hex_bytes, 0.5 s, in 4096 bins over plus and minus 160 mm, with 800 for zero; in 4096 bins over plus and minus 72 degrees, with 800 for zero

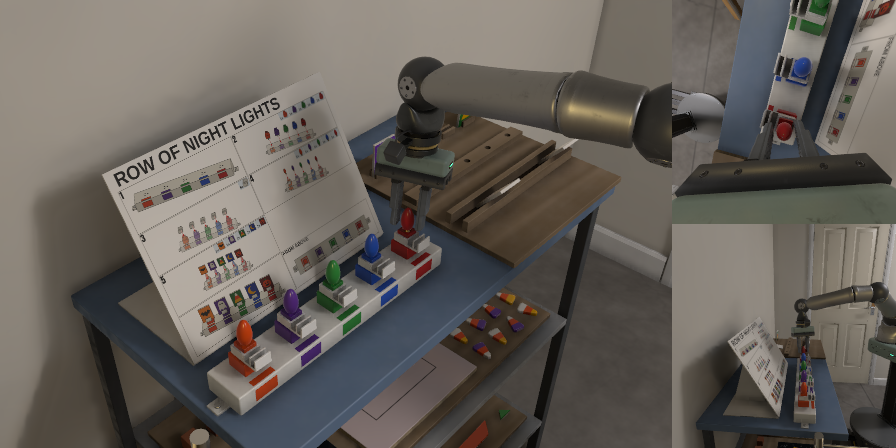R 112 742 987, -7 99 -16, -92 0 39, 30. Base. Camera 1703, 0 61 80, 100 0 0

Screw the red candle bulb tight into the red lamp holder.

7FB8077F38F77FE28DB93800800800
